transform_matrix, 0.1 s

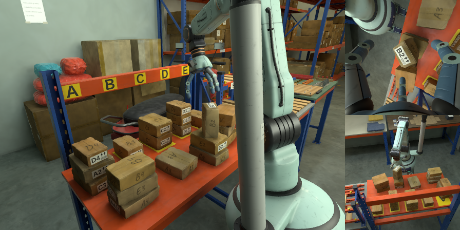R 285 -105 316, -37 9 -92, 89 -23 -38, 132, tips 0 -74 147, 64 37 146, -64 37 147. Base. Camera -238 573 545, 68 -63 -37, -68 -73 -2
matrix: 0.248 0.894 -0.373 0.285 0.969 -0.230 0.091 -0.105 -0.005 -0.384 -0.923 0.316; gripper: 0.132; thumb: 0.000 -0.074 0.147; index: 0.064 0.037 0.146; middle: -0.064 0.037 0.147
base: 0.000 0.000 0.000

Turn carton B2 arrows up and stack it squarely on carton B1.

matrix: -0.030 0.874 -0.486 0.291 1.000 0.028 -0.013 -0.098 0.003 -0.486 -0.874 0.316; middle: -0.064 0.037 0.146
